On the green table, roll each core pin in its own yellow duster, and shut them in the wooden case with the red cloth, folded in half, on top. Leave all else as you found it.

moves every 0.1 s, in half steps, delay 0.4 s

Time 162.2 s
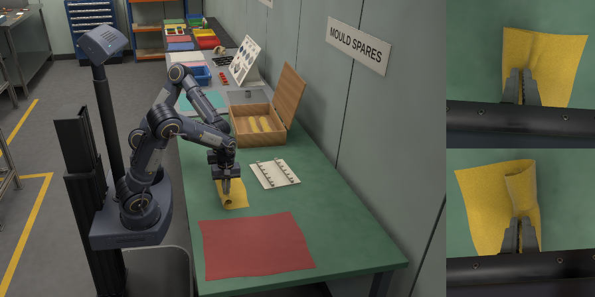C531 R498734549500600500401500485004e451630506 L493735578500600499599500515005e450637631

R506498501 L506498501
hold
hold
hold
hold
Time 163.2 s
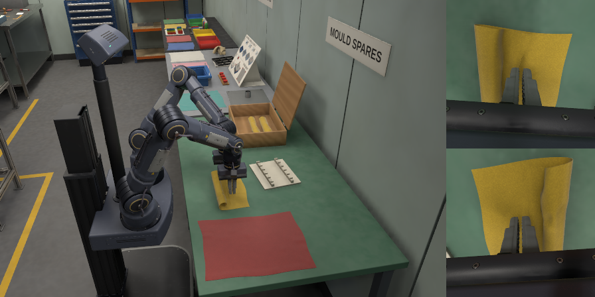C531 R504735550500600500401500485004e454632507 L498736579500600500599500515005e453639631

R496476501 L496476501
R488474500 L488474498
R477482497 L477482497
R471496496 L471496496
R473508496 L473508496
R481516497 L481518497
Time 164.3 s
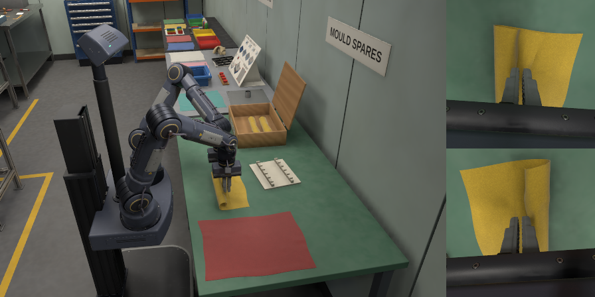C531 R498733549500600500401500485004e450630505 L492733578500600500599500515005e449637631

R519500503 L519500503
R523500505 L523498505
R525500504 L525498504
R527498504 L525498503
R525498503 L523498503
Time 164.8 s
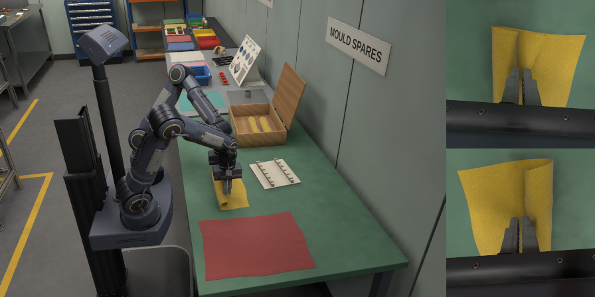C531 R500735549500600500401500485004e453631506 L494736578500600500599500515005e451638631

R523498503 L521500503
R519498503 L519500503
R515500504 L512500502
L506498501
hold
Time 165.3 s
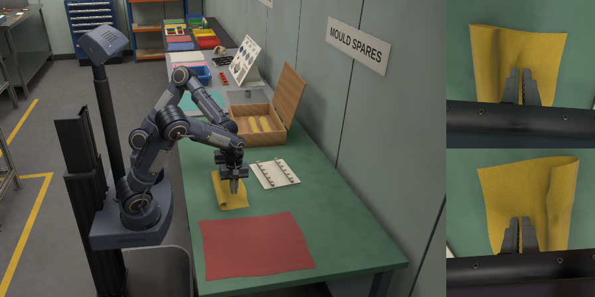C531 R507735550500600500401500485004e457633508 L501735579500600500599500515005e454640631

L498498500
hold
hold
R500486500 L498486500
R494474499 L494474499
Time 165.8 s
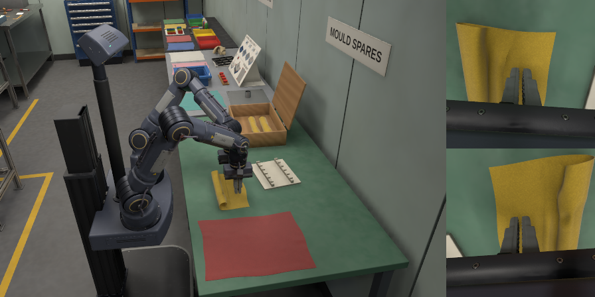C531 R509735551500600500401500485004e458634509 L503736580500600500599500515005e455641630

R471472496 L473472496
R444478492 L450480493e473484510
R428488490 L434490489
R424498489 L430496490
R428506488 L434504489
R438514489 L444514492
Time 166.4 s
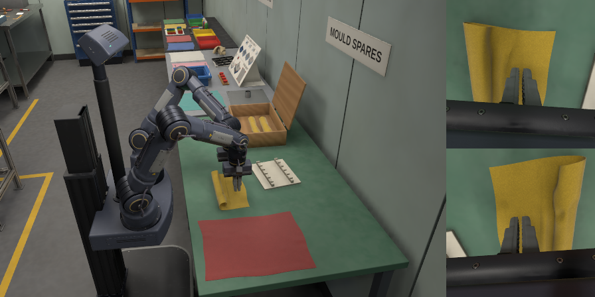C531 R506731550500600500401500485004e453631506 L500731579500600500599500515005e451638632

R465518495 L467520495
R486520498 L486520498
R498516500 L498516500
R500510500 L500510502
R504506501 L504506501
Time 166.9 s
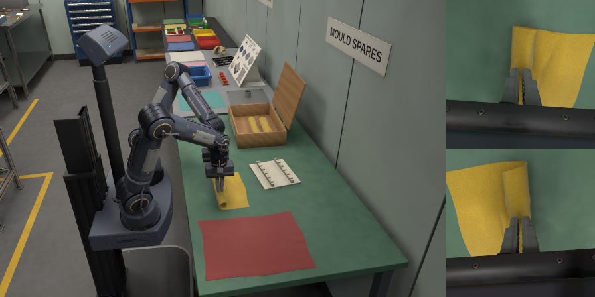C531 R489732547500600500401500485004e444628502 L484733577500600500599500515005e445635632

R510506503 L510506503
R519506503 L519506503
R525506503 L523506505
R525506503 L523506505
R525508503 L523506505
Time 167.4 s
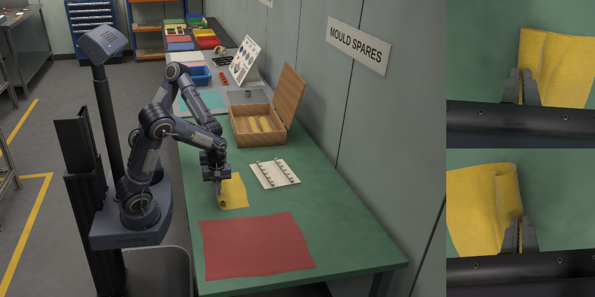C531 R489734547501600500401501485004e445628503 L484735576501600499599500515005e446635632

R522508501 L523506505
R522508501 L523506505
R518508501 L517508504
R512508500 L512506502
R506508499
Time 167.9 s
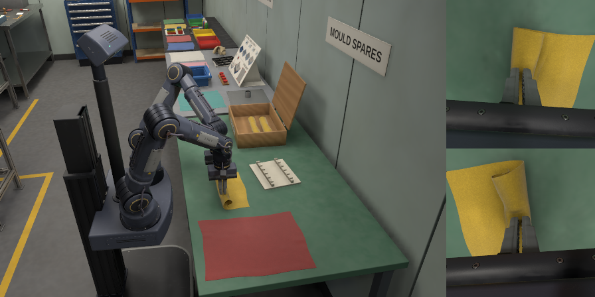C531 R495734549501600500401501485004e450630505 L490735577501600499599500515005e449637632

L502508502
hold
hold
R497496496 L500496500
R497486496 L498484500
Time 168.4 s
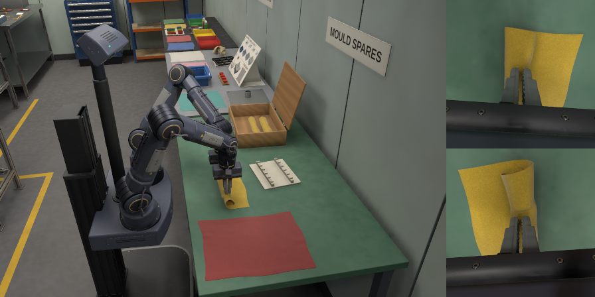C531 R499734549500600500401500485004e451631505 L494735578500600499599500515005e451638631

R490480497 L490478499
R482480499 L482478499
R484486500
L494496499
hold
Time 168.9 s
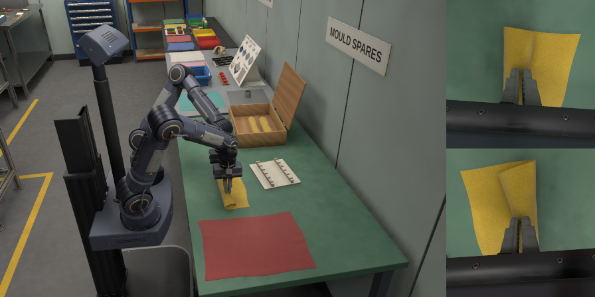C531 R499732549500600500401500485004e450630504 L494732578500600500599500515005e449637632

hold
hold
hold
R463506495 L467504497
R432512492 L440510492
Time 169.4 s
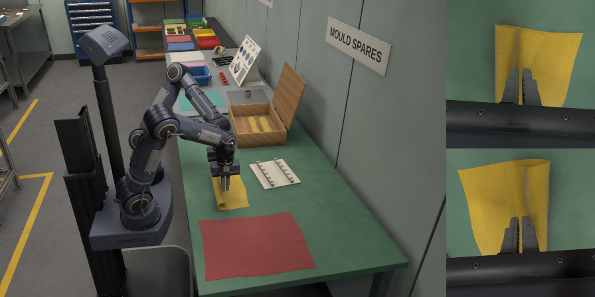C531 R497730549500600500401500485004e448630504 L492731578500600500599500515005e448636632

R440516492 L449516493
R475520497 L477520497
R498518500 L498518500
R502510500 L502512500
R504508499 L504506501
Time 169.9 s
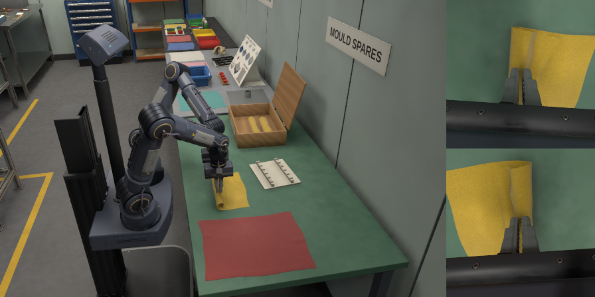C531 R488732548501600500401501485004e444628501 L484733577501600500599500515005e445634632

R510508501 L508506503
R516508502 L517506504
R521508503 L521506505
R525508503 L525506504
R525508503 L525506504
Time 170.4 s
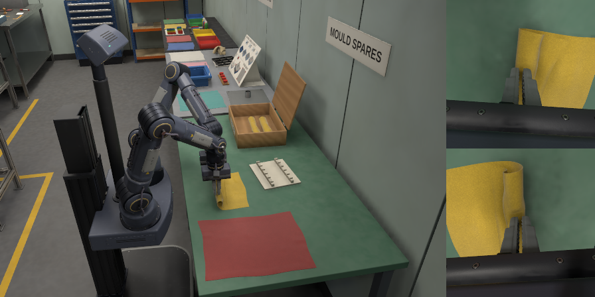C531 R489734548501600500401501485004e445628502 L485735577501600499599500515005e446635632

R523506503 L523506505
R523508503 L521506505
R516508502 L517506504
R512508500 L513506504
L508506503
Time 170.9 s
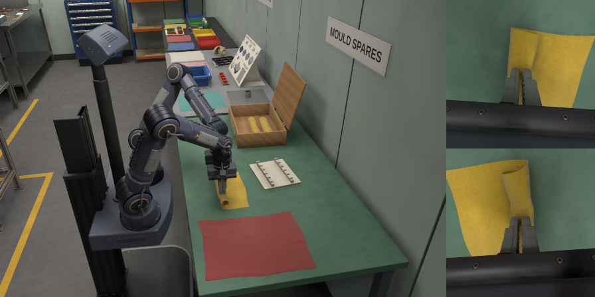C531 R495734549500600500401500485004e449630504 L491735578500600499599500515005e449637631

hold
R498508498
hold
hold
R498496498 L498496502
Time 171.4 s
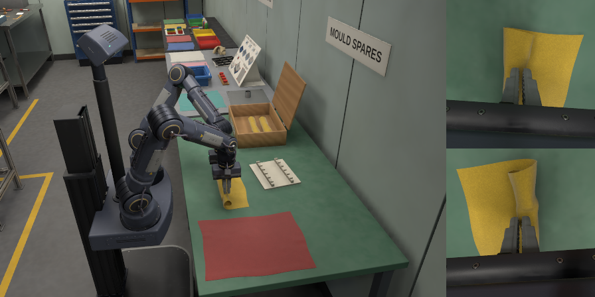C531 R498734549500600500401500485004e451631505 L494735578500600499599500515005e450638631

R496486499 L496484501
R490480499 L490478499
R482478499 L484478498
L486488498
R494496499
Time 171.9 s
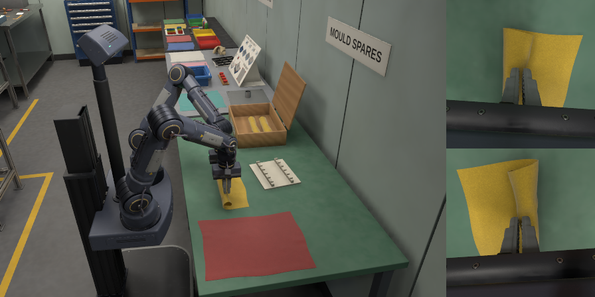C531 R498733549500600500401500485004e450631505 L494734578500600499599500515005e450638632

R498500500
hold
hold
hold
hold
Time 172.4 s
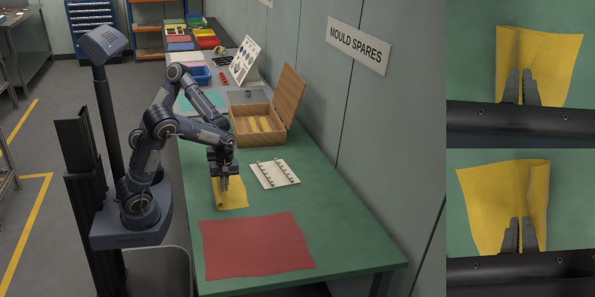C531 R496731549500600500401500485004e448629503 L492731578500600500599500515005e447636632

R465504495 L469504496
R438512493 L445512494
R447516494 L453516495
R479520497 L482520499
R498518500 L498518500
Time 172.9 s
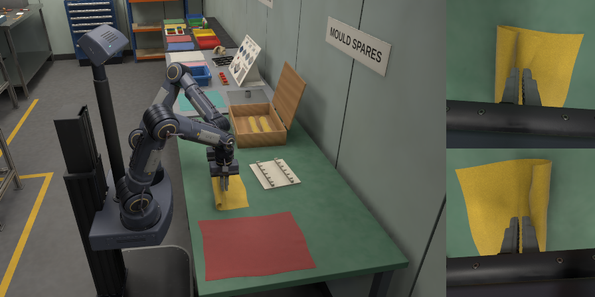C531 R494731549500600500401500485004e447629503 L490731578500600500599500515005e447636632

R502512500 L500512500
R504508499 L502506500
R512508500 L510506501
R519508503 L519506503
R521508503 L521506503
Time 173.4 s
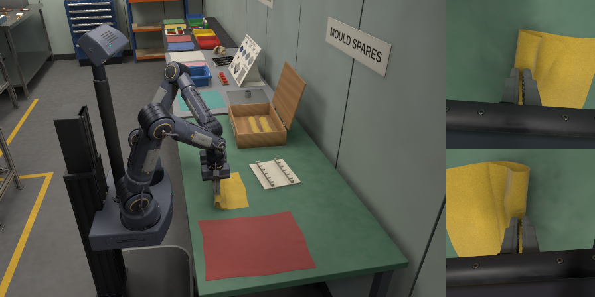C531 R488734548500600500401500485004e445628502 L484735577500600500599500515005e446635632

R523508503 L523506505
R525508503 L523506505
R525508503 L523506505
R523508503 L521506505
R519508503 L519508505
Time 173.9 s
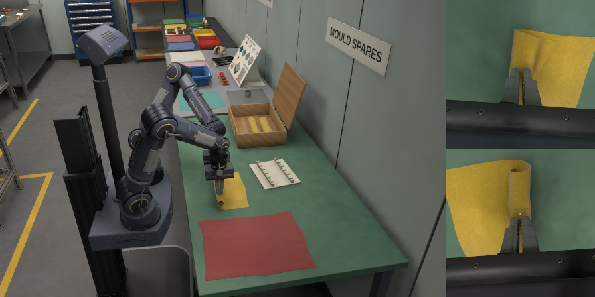C531 R492734549501600500401501485004e448629503 L489735578500600499599500515005e448636631

R512508502 L513508504
L507506503
R502508500 L502506502502500500500
hold
hold
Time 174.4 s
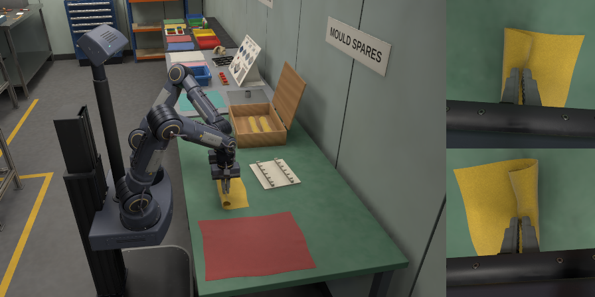C531 R498734549500600500401500485004e451631505 L494735578500600499599500515005e450638631

hold
R498496500
R496486499
R488482498
R477484497
R471494498
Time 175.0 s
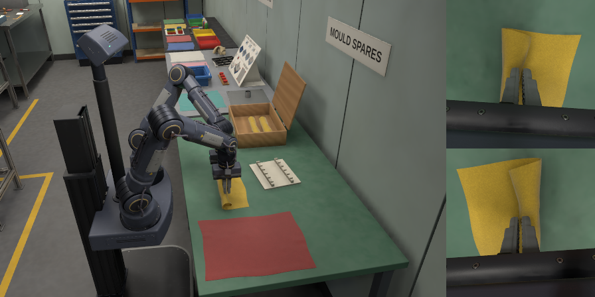C531 R498734549500600500401500485004e451631505 L494735578500600500599500515005e451638631

R473504498
R484514498
R492518499
R498516500
R498510500
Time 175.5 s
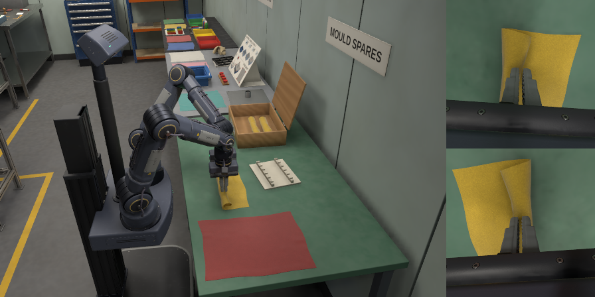C531 R495731549500600500401500485004e448629503 L494735578500600500599500515005e451638631

R498508500 L498496502
L496484503
L488480500
L479484497
L475496496
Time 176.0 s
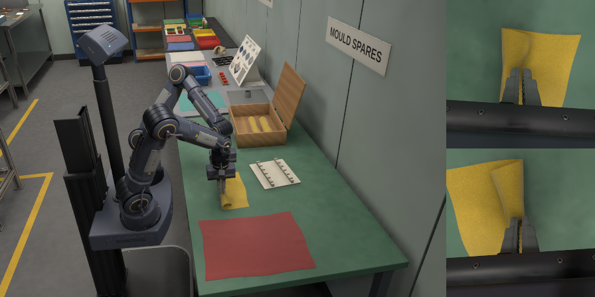C531 R493734549501600500401501485004e448629503 L494735578500600500599500515005e451638631

L475506497
L484514498
L492518499
L498516498
L500510500
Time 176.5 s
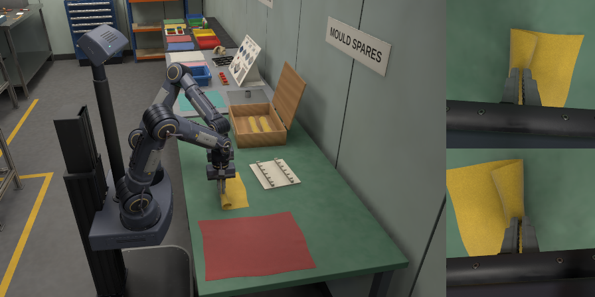C531 R493734549501600500401501485004e448629503 L490732578500600500599500515005e447636632

R504508499e508502511 L504508501
R510508501 L510508503e513510504
R518508501 L517508504
R523508503 L521508505
R523508503 L523508505
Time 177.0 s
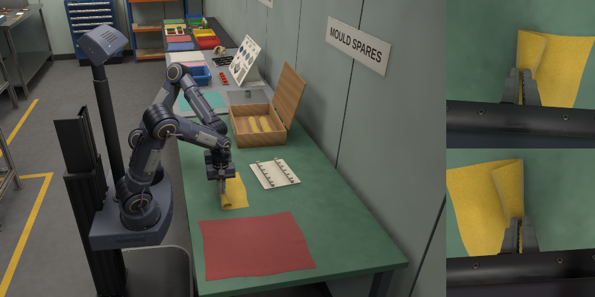C531 R493734549501600500401501485004e448629504 L489735578500600500599500515004e448636631

R523508503 L523508505
R523508503 L523508505
R521508503 L521508505
R516508502 L519508505
R512508500 L513508504
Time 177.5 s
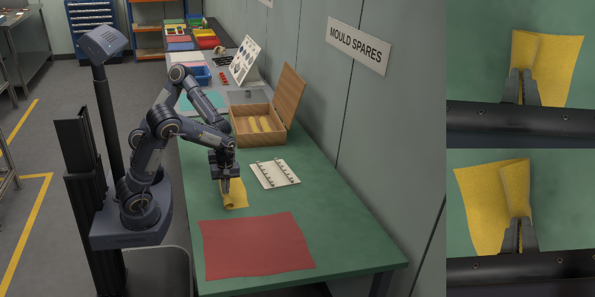C531 R498734549501600500401501485004e450630506 L494735578500600500599500515005e450638632

L507508503
R500508500
hold
hold
R498496498
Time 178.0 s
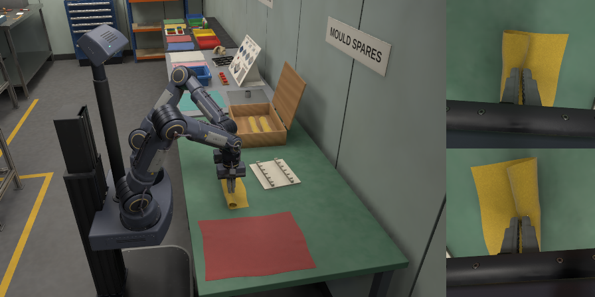C531 R503734550500600500401500485004e454632507 L499735579500600500599500515005e453640631

R496484499
R488480498
R477484497
R471496496
R473506498
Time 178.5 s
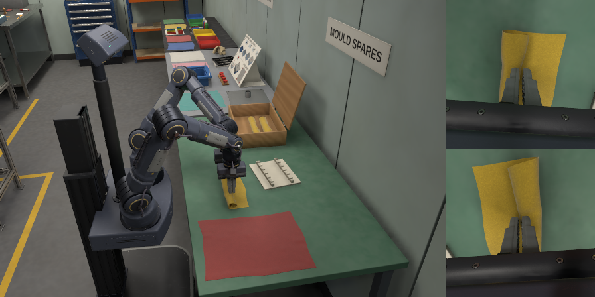C531 R503734550500600500401500485004e453632507 L499735579500600500599500515005e453640631

R482514499
R492518499
R498514500
R498510500 L496506501
L496496501
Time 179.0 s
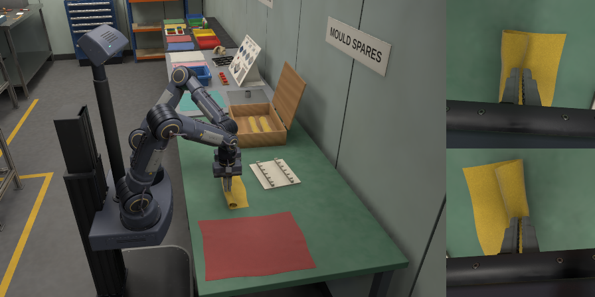C531 R498732549500600500401500485004e450630505 L499735579500600500599500515005e453640631

L496486501
L490480499
L479482497
L471494496
L473506496
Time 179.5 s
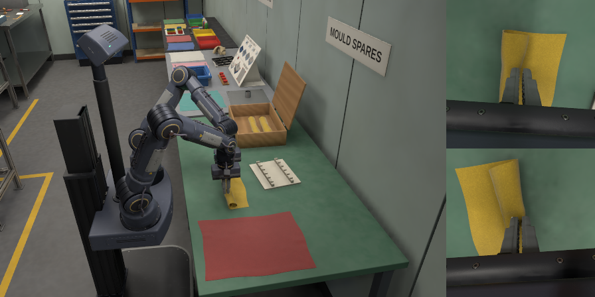C531 R498734549501600500401501485004e450630505 L499734579500600500599500515005e453640631

L482516499
L492518499
L498516500
R500506500 L500510500
R504506501 L504508501
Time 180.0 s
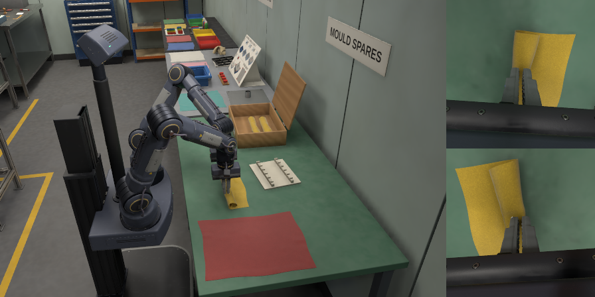C531 R498734549501600500401501485004e450630505 L494733579500600500599500515005e450638632

R510506501 L510508503
R516508502 L517508504
R521508503 L521508505
R523508503 L521508505
R525508503 L523508505
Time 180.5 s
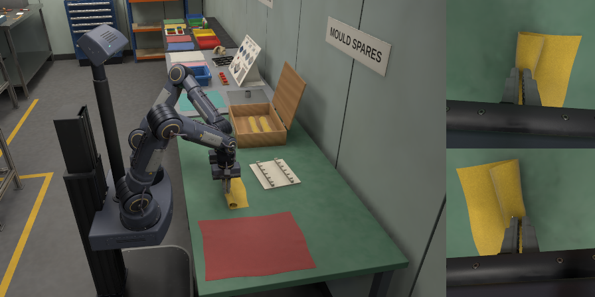C531 R498734550501600500401501485004e451631506 L494735579501600500599499515005e451638631

R523508503 L523506505
R521508503 L521508503
R516508502 L517508504
R512508500 L512508502
R506508501
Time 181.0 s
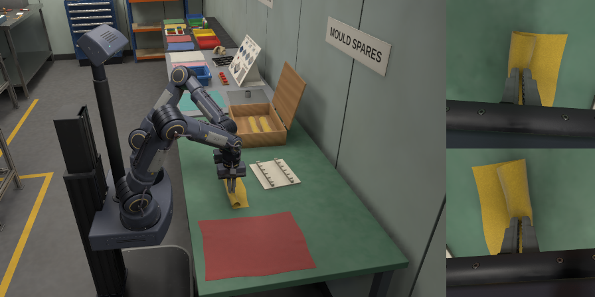C531 R505734551501600500401501485004e455633508 L500735579500600500599500515005e454640631

R502508500 L502508502
hold
hold
hold
hold
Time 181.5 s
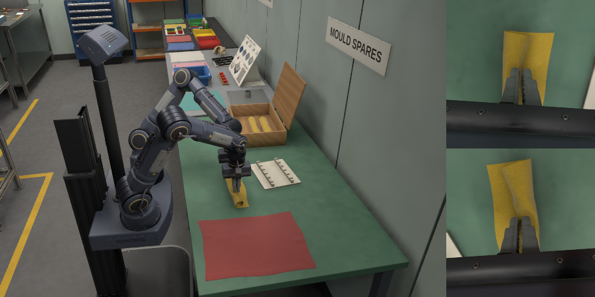C531 R508734551500600500401500485004e457634509 L504735580500600500599500515005e455641631

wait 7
R498506498
R498496498
R496486499
R488482498
R479484497
R473496496
R475506497
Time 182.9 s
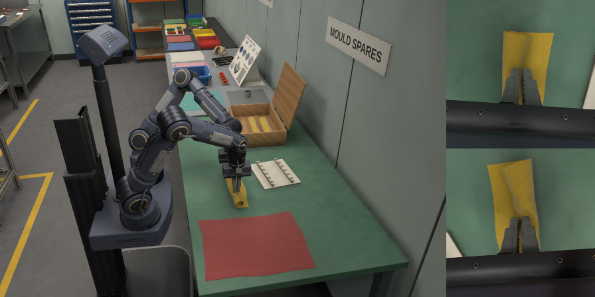C531 R508734551500600500401500485004e457634508 L504735580500600500599500515005e455642631

R484514498
R494518499
R498516498
R498510500 L498506500
L498496500
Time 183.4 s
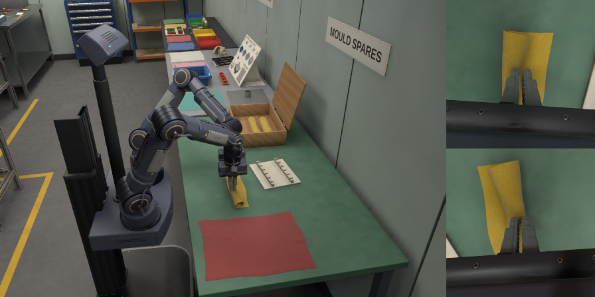C531 R504732550500600500401500485004e453632507 L504735580500600500599500515005e455641631

L496486501
L490482499
L480484499
L475494497
L475506496
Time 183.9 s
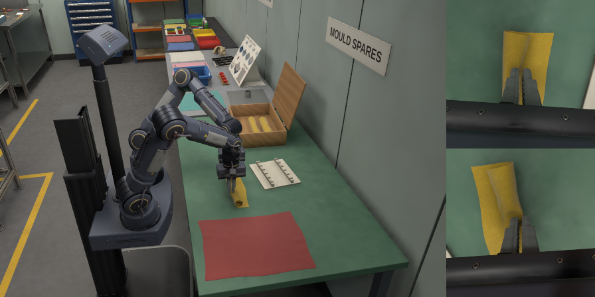C531 R503734550501600500401501485004e454632507 L504734580500600500599500515005e455641631

L483514496
L494518499
L498516500
R500508500 L500510502
R504508499 L504508501
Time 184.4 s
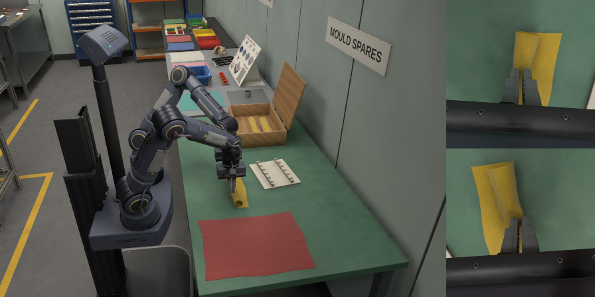C531 R503734550501600500401501485004e454632507 L499732579500600500599500515005e452639631

R510508501 L510508503
R516508502 L517508504
R523508503 L521508505
R525508503 L523510505
R525508503 L523508505
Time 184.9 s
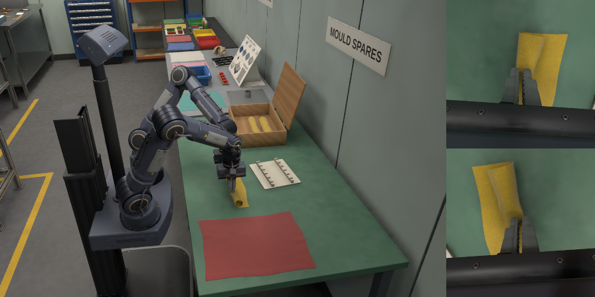C531 R504734550501600500401501485004e455632507 L499735579500600500599500515004e453640631

R525508503 L521508505
R522510501 L521510503
R516510500 L516510502
R512510500 L510508501
L506508501
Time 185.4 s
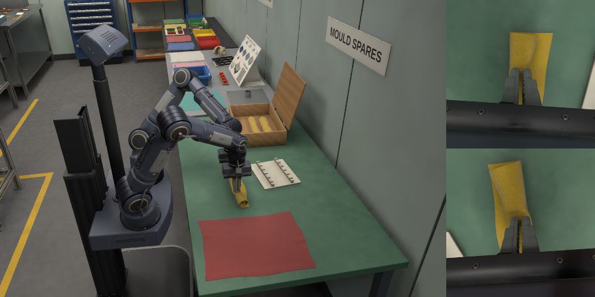C531 R509734551501600500401501485004e458634509 L504734580500600500599500515005e455642631

R502508498
L498508498
hold
hold
hold
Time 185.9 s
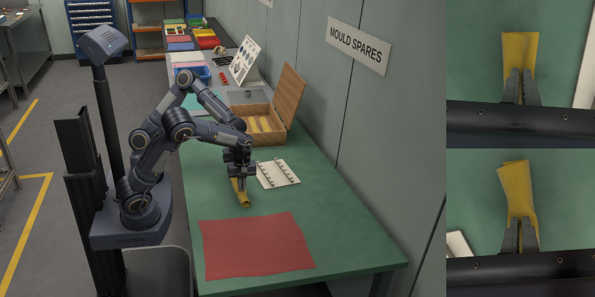C531 R514734552501600500401501485004e460636510 L509734581500600500599500515005e458643630

R497498496
R495486497
R489482495
R481484497
R477494497
R477504497
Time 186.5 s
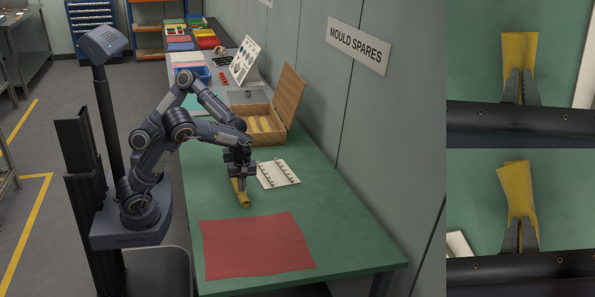C531 R514734552500600500401500485004e460635510 L509734581500600500599500515005e457643630

R486514498
R494518499
R498516500
R500508500 L498506498
R500506500 L498496498
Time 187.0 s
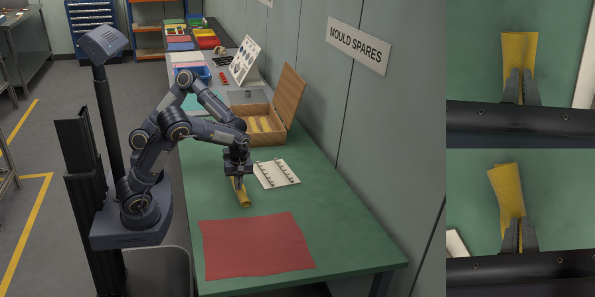C531 R510732551500600500401500485004e457634508 L509734581500600500599500515005e457643630

L496486499
L488482498
L479484497
L473494496
L475504497
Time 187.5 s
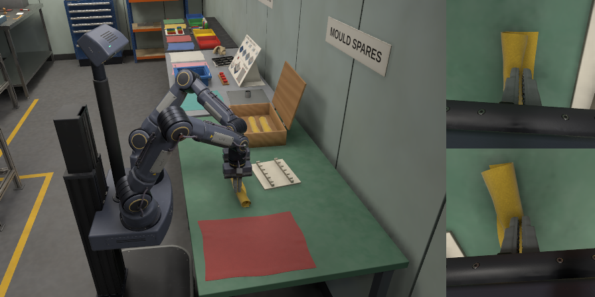C531 R509734551501600500401501485004e458634508 L509734581500600500599500515005e457643630

L484514498
L494518499
L498516500
L500510500
R502506500 L504508501
